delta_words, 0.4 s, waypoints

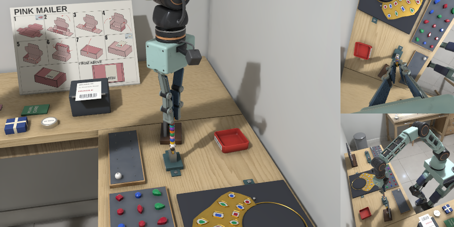R -5 442 722, 0 100 -1, -66 -1 -75, 12. Base. Camera 594, -1 52 85, 100 2 0

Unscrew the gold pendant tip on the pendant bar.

R right 0 tipaway 1 ccw 48 close 12 B500500500
